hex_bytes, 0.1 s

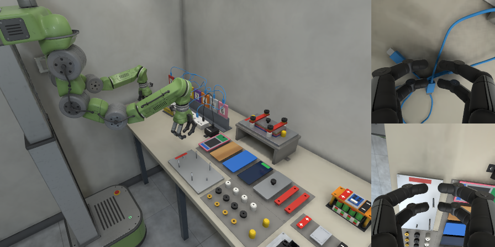R -41 645 900, 0 100 0, 72 0 69, 14, tips 18 -15 131, 18 15 131, -18 15 130, -18 -15 130. L -310 744 1433, 5 100 7, 85 0 -53, 15, tips 18 16 131, 18 -15 131, -18 -15 131, -18 15 131. Base. Camera 1557, -3 54 84, 100 5 0

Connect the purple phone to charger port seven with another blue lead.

800800800800800800E3F800800800800800800800800800800800800803807809800800800E19800800800800800800800800800800800800800800800
